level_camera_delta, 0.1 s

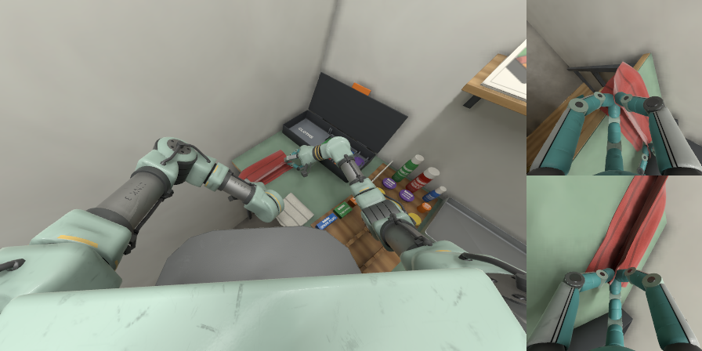R 114 658 517, -64 70 31, -44 -66 61, 0, tips 0 -8 144, 6 6 143, -5 5 142. L -56 661 377, -29 70 65, -49 -69 52, 0, tips 0 9 145, 5 -5 144, -5 -3 143. Base. Head -3 56. Camera 1492, 0 83 55, 100 0 0

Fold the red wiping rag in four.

R504501495501500503519t500520487i476484479m522486481 L504501496504500502526t500477485i474517476m526515477 B500500500
